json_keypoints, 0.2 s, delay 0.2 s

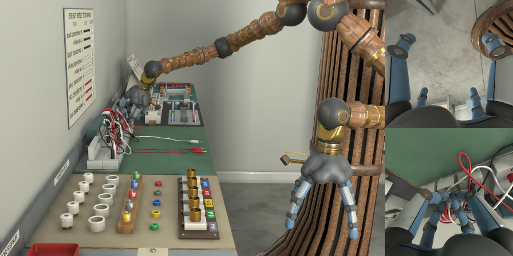R 791 -402 68, 44 -22 -87, 87 36 35, 8, tips 0 -13 176, 13 0 176, 1 15 177, -15 -2 177. L 157 598 51, 0 0 -100, 45 -89 0, 195, tips 0 110 179, 110 0 179, 0 -110 179, -110 0 179. Base. Camera 550 1700 576, -3 -97 -25, -100 3 3
{"right": {"points": [738.4, -376.3, 172.4, 778.5, -407.3, 62.7, 803.2, -397.1, 72.5], "thumb": [0.0, -12.8, 176.5], "index": [12.5, 0.5, 176.3], "middle": [1.3, 15.3, 177.2], "ring": [-15.3, -1.8, 177.0]}, "left": {"points": [156.5, 597.9, 171.0, 205.4, 501.4, 51.4, 108.5, 693.8, 50.6], "thumb": [0.0, 109.8, 178.8], "index": [109.8, 0.0, 178.8], "middle": [0.0, -109.8, 178.8], "ring": [-109.8, 0.0, 178.8]}, "base": [0.0, 0.0, 0.000]}

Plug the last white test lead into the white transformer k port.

{"right": {"points": [739.6, -375.8, 163.1, 783.1, -405.3, 54.8, 800.4, -398.2, 61.6], "thumb": [0.0, 2.3, 166.8], "index": [-11.1, 0.0, 160.5], "middle": [0.2, -10.6, 160.3], "ring": [9.7, -0.3, 161.0]}, "left": {"points": [157.2, 597.5, 171.1, 206.0, 501.1, 51.5, 109.0, 693.5, 50.8]}}
